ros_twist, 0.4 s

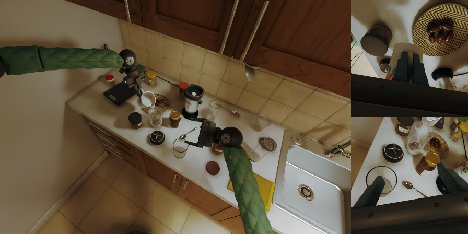R 728 51 180, 5 83 -56, 83 28 48, 102. L 795 427 161, -6 -27 -96, 97 -23 1, 9. Base. Camera 323 -80 832, 53 29 -80, 54 -84 5

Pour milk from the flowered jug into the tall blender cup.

right_twist: {linear: {x: 0.000, y: 0.000, z: 0.000}, angular: {x: 0.00, y: 0.00, z: 0.00}}
right_gripper: {position: 0.102}
left_twist: {linear: {x: -0.001, y: -0.010, z: 0.023}, angular: {x: 0.26, y: -0.08, z: 0.00}}
left_gripper: {position: 0.001}
cmd_vel: {linear: {x: 0.000, y: 0.000}, angular: {z: 0.000}}
